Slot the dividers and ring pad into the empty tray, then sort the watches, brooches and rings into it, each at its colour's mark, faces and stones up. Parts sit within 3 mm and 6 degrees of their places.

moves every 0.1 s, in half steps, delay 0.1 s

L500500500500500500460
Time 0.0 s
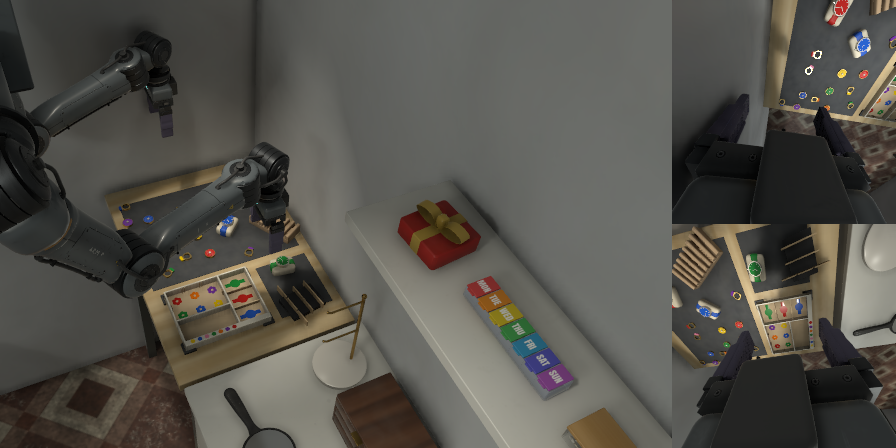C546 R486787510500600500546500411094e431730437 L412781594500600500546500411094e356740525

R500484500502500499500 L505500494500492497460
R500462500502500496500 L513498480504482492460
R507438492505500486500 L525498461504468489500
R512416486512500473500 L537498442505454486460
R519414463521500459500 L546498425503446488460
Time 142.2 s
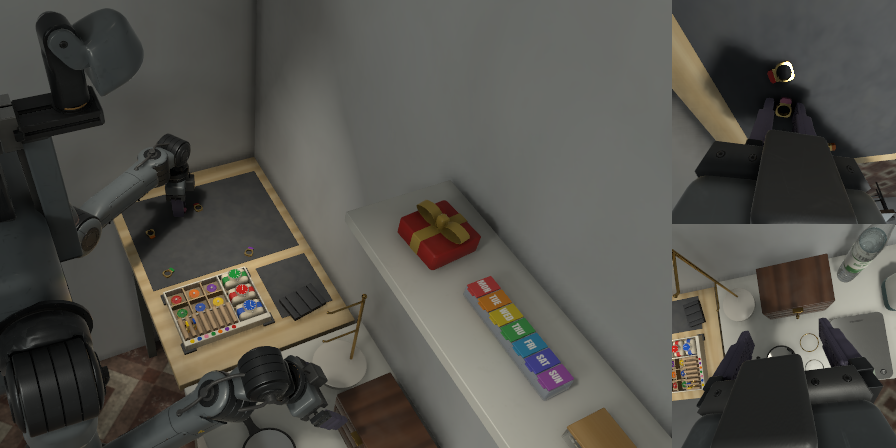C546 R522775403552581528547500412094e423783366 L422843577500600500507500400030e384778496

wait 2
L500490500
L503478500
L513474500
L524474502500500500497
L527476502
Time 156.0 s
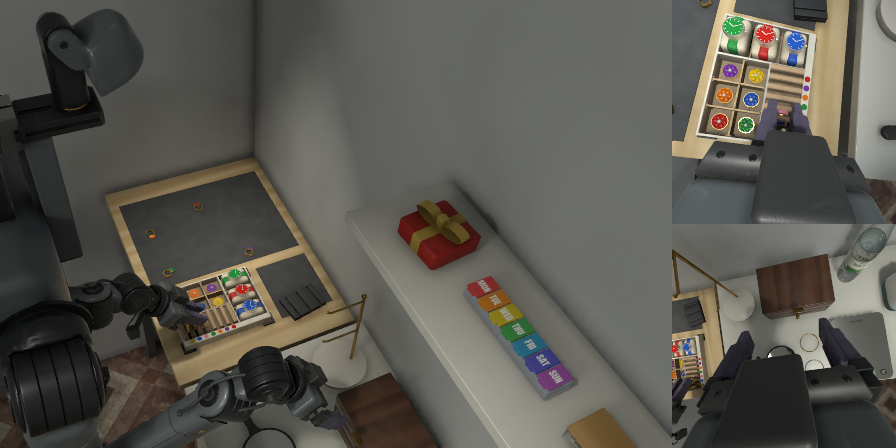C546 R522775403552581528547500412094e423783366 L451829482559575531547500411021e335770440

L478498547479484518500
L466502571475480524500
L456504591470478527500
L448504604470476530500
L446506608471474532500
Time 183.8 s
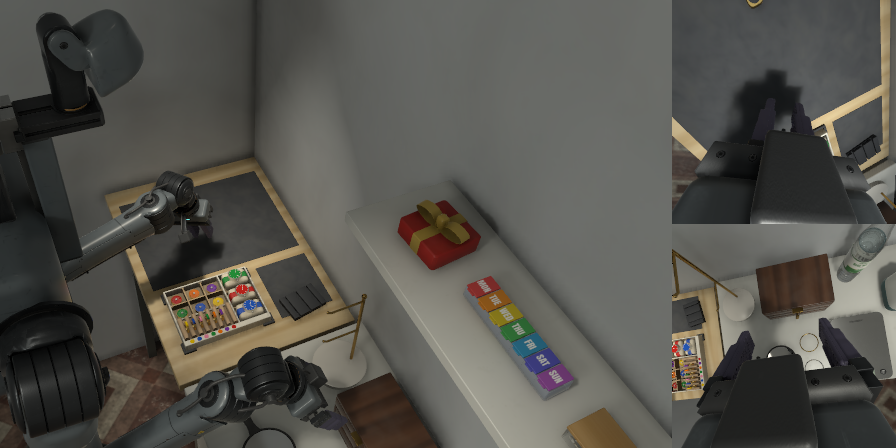C546 R522775403552581527547500412094e423784366 L443829548521595523598480493026e374784467

L463506613476452508500
L466508608476450508500
L471510594480452510500
L475512576481460512500
L481520547484472509500
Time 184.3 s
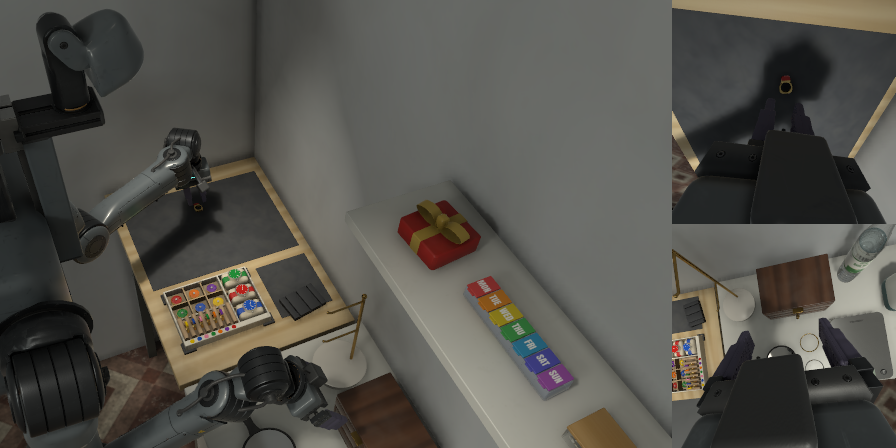C546 R522775403552581528547500412094e423784366 L434831578506599508591491540026e389778495

L490524523490482507500
L496518505495492504500
L498506501
hold
hold
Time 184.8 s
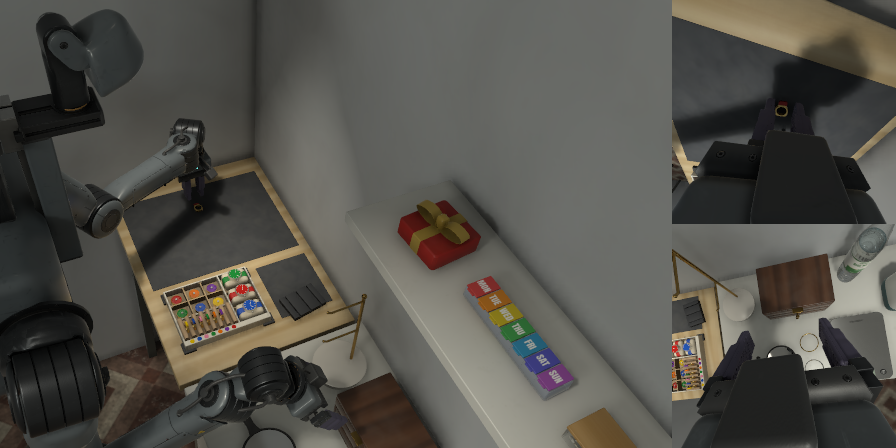C546 R522775403552581528547500412094e423784366 L431835585500600500584500554026e394772506

L500514500
L501528502
L500532500
L500530500
L500522500
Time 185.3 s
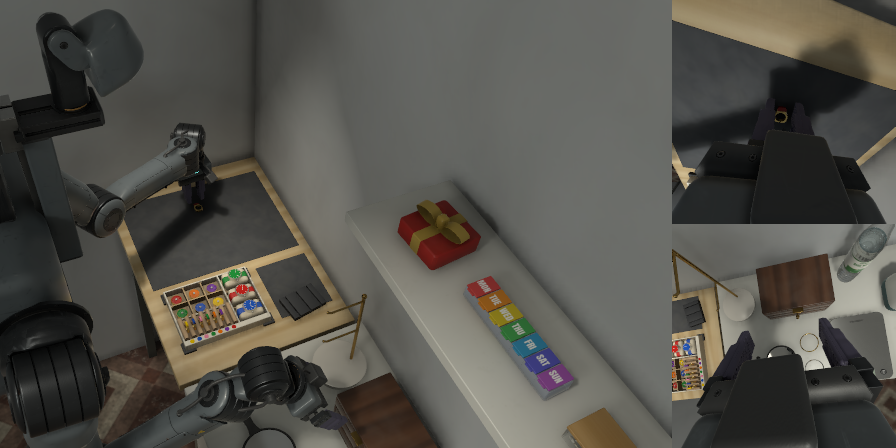C546 R522775403552581528547500412094e423784366 L431840585500600500584500554026e395772506

L500514500500498500485
hold
L500502500500500500500
hold
hold
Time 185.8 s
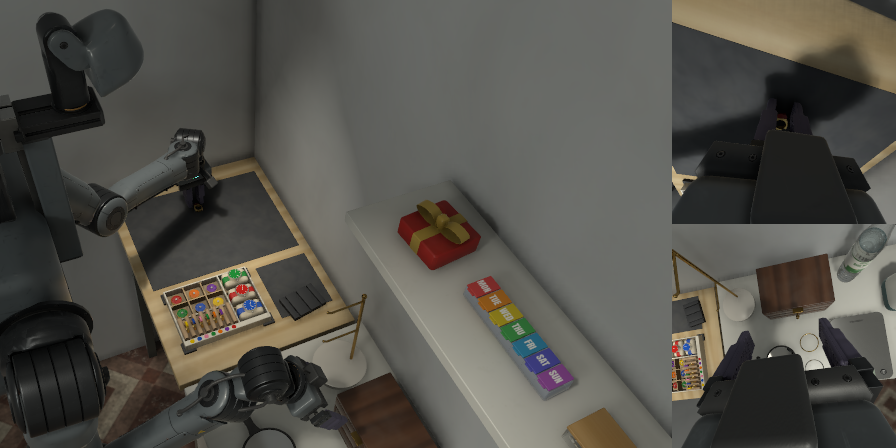C546 R522775403552581528547500412094e423784366 L431843586500600500584500555015e396772506

hold
L500498500500500500496
L500490500
L500478500
L500462500503502500500
L504450495506504498500
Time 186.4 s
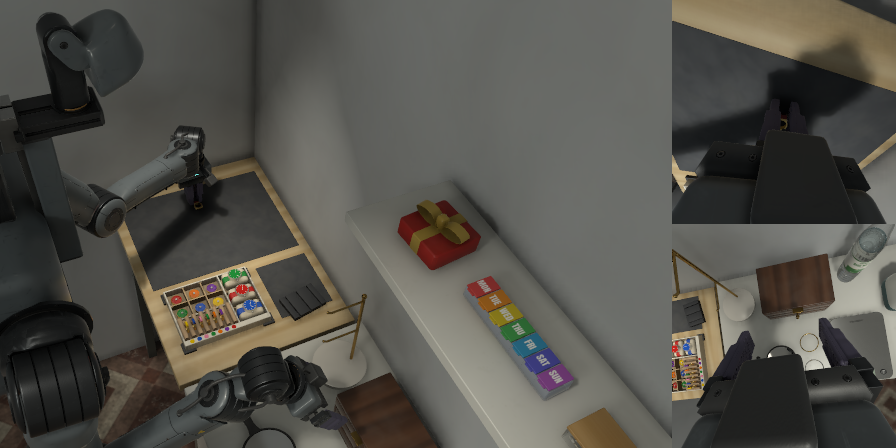C546 R522775403552581528547500412094e423784366 L431840585500600500584500554014e395772506

L510446477517516492500
L521448454527532490500
L534458422533544490500
L544468399538552491500
L547478389540552493500
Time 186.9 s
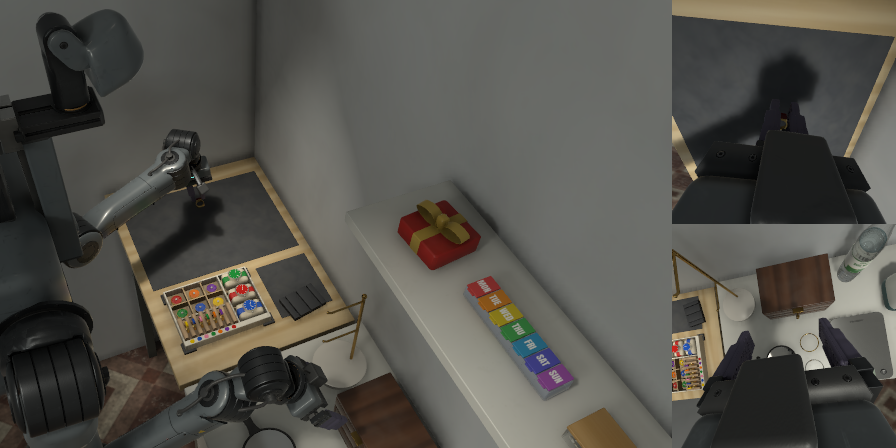C546 R522775403552581528547500412094e423784366 L437826573510597521595484528014e385780491

L549484385537550492500
L550488384534550495500
L550490384532548496500
L550492384531546494500
L551496381528546494500
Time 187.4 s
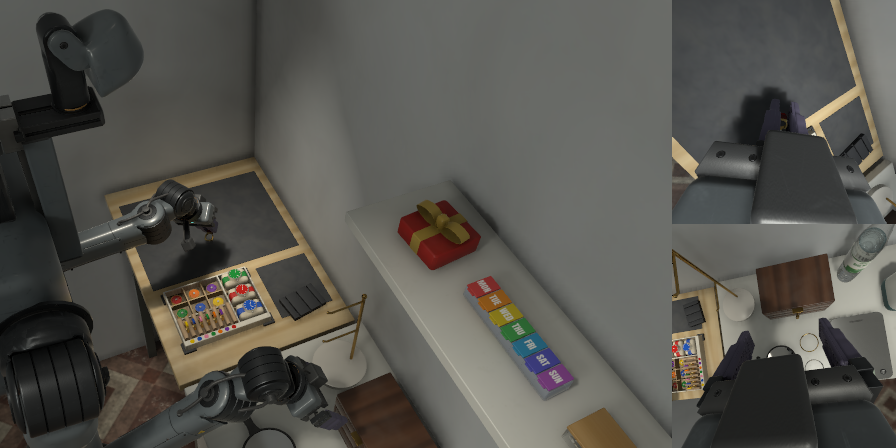C546 R522775403552581527547500412094e423784366 L450822542531585543595478476014e362783471

L551498379528548494500
L550498380530548493500
L550500380531550492500
L549504383533550490500
L544506399533546490500
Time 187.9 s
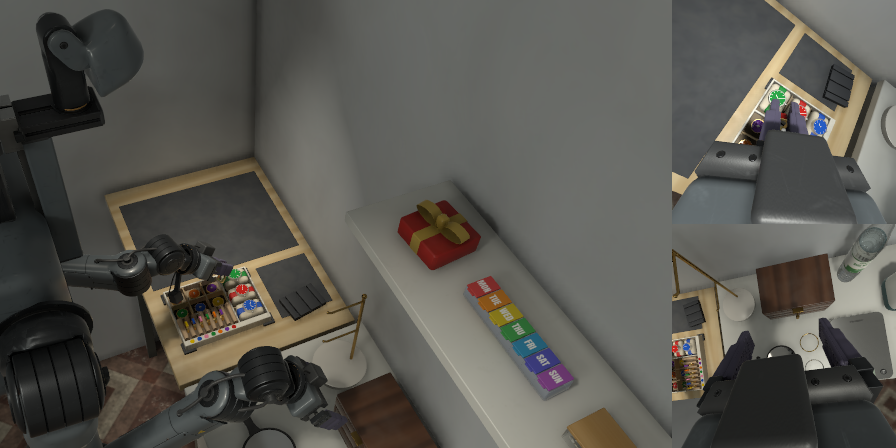C546 R522775403552581527547500412094e423784366 L464822508557569545572486432014e348780471

L536508418532542489500
L523514448524532489500
L511518472517522492500
L504512489509512496500
hold
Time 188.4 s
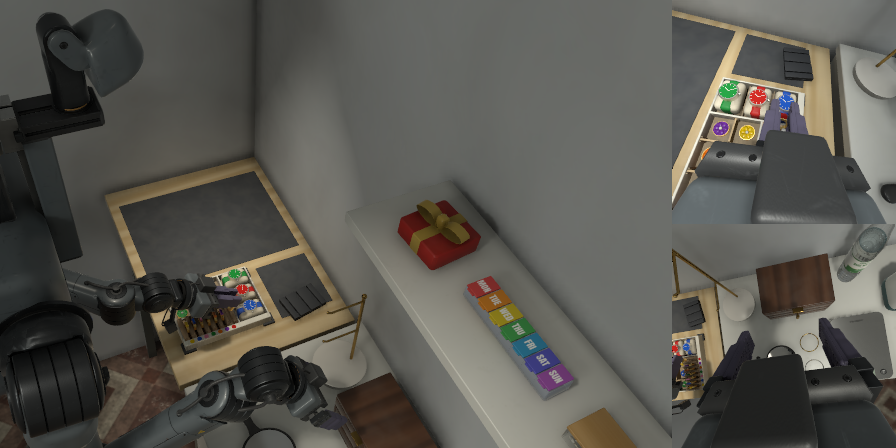C546 R522775403552581527547500412094e423784366 L471825492575553539547500412014e344779474

hold
L501500502
L500502500
L500510500
L499516498
L497516500
L496514498
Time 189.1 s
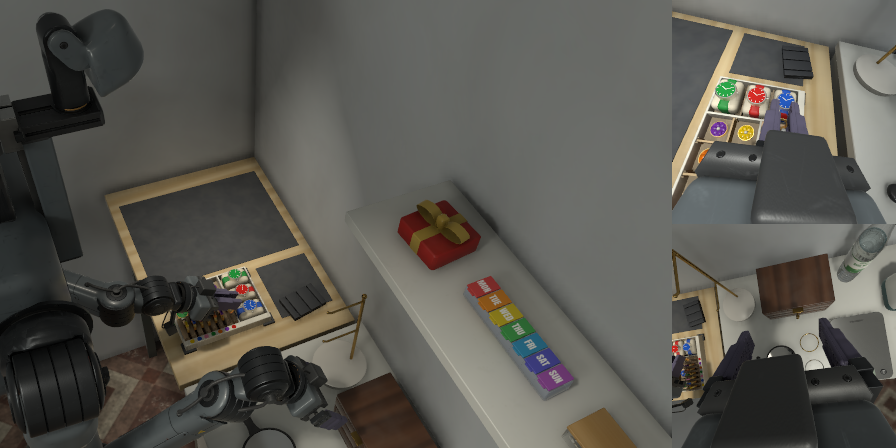C546 R522775403552581528547500412094e423784366 L471827492575553539546500411014e344779474

L497512500
L499510498
L499508498
L499506498500500503500
L495504496496500508500
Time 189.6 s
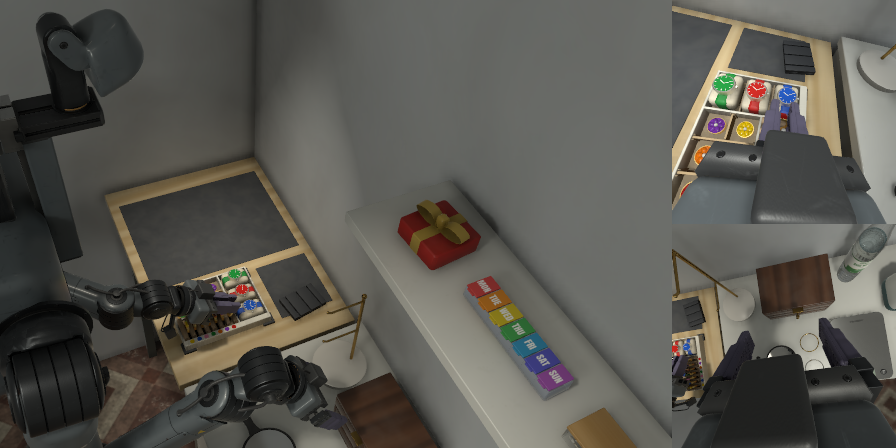C546 R522775403552581528547500412094e423783366 L470830492575553539546500411014e344779474

L488502494494500515500
L484502492492500519500
L483502490488500521500
L484504492488500521500
L491502494490500517500
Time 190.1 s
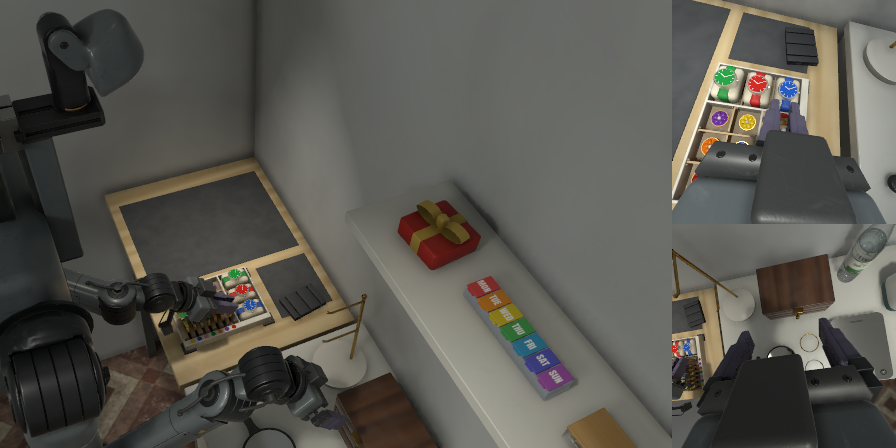C546 R522775403552581528547500412094e423784366 L468830491568564536546500411015e344779473

L496504498492500513500
L500506500494500509500
L501508502496500508500
L504508502498500504510
L503506500500500503507
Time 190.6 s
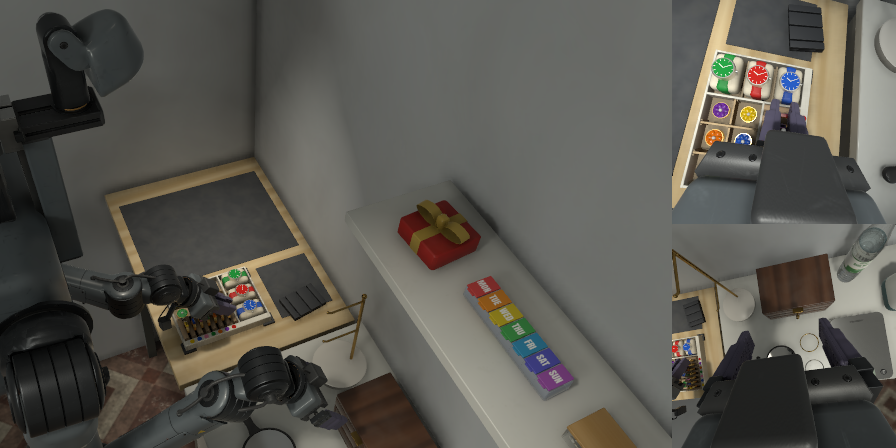C546 R522775403552581528547500412094e423784366 L467831490560574531546500411014e347780473

Le503500508
hold
hold
hold
hold
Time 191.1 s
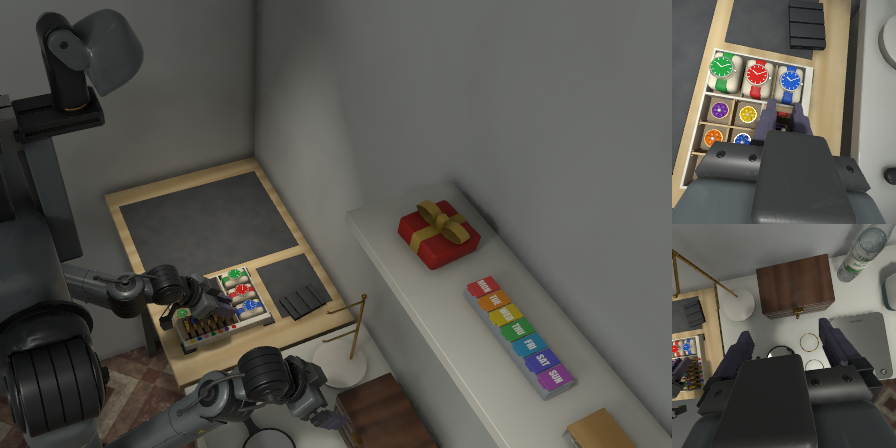C546 R522775403552581528547500412094e423783366 L468832490559575531546500411021e348780474

hold
hold
hold
hold
hold
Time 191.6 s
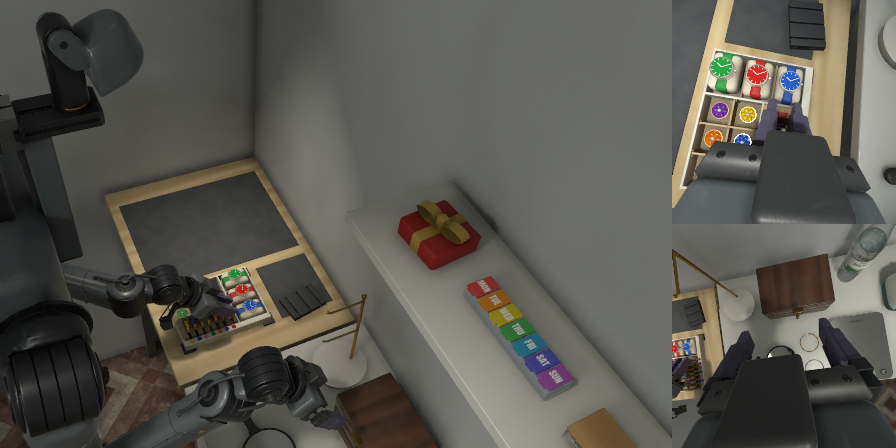C546 R522775403552581528547500412094e423783366 L468832490559574531546500411021e348780474

hold
L500498500
L493486498
L488478494498500501500
L487484492494500509500
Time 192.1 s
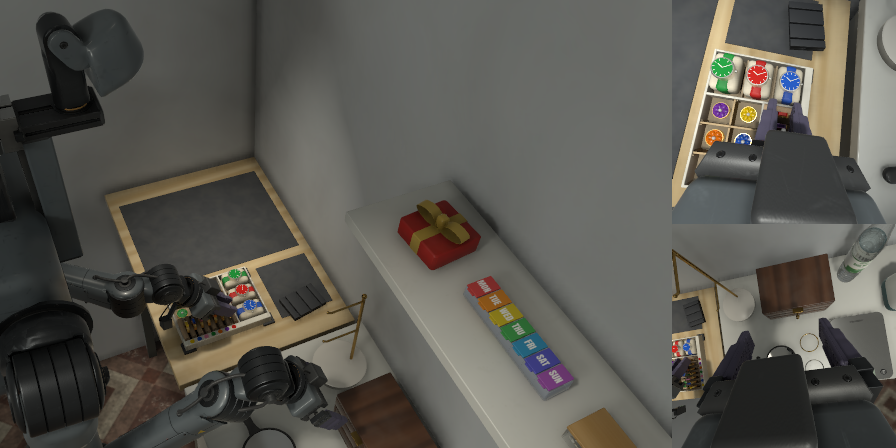C546 R522775403552581528547500412094e423783366 L467830490559574531546500411021e347780474

L491494494490500517540
L490500497484500529540
L482502496480500540540
L471498492475500546540
L457492490473500548540
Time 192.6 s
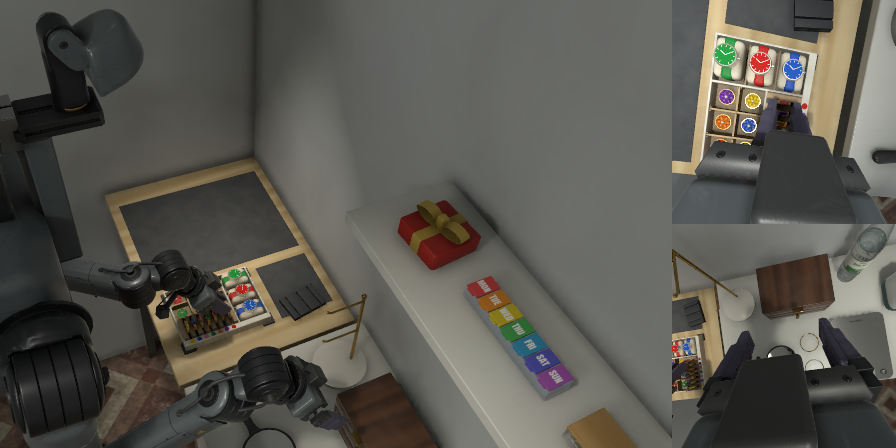C546 R522775403552581527547500412094e423783366 L463829488542588522546500411024e353782475

L444474489482500533540
L437458490492500516540
L444460492498500507533
L461466495
L483480498
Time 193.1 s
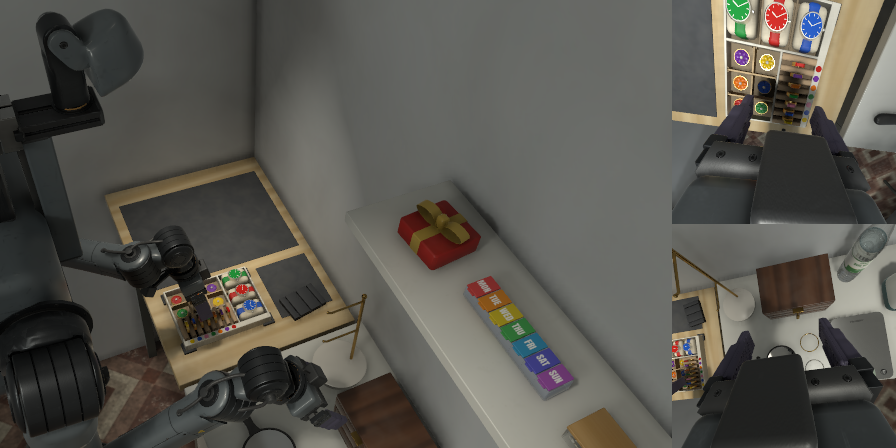C546 R521775403552581528547500412094e423783366 L449821486518598509546500411090e354780489

hold
hold
hold
hold
hold
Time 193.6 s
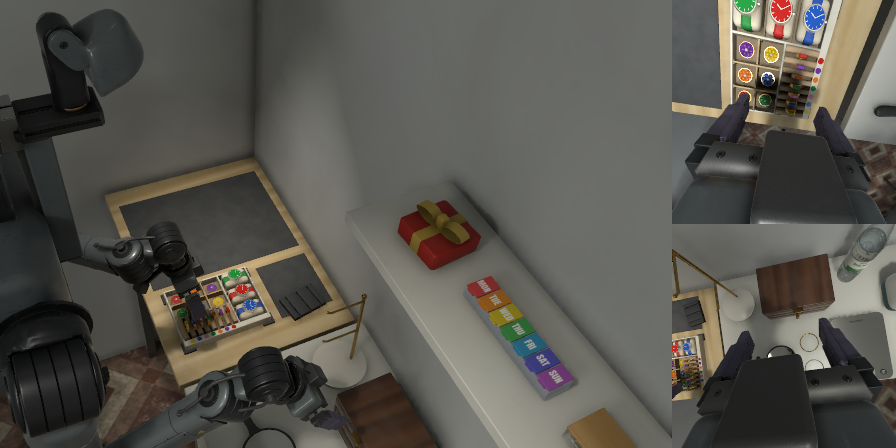C546 R522775403552581528547500412094e423783366 L447819485518598509546500411094e352779492

hold
hold
hold
hold
hold
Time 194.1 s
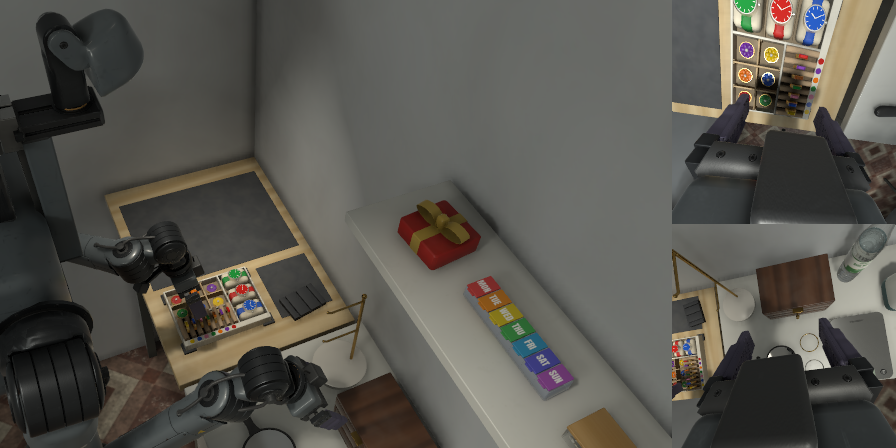C546 R522775403552581528547500412094e423783366 L447819485518598509546500411094e352779492

done
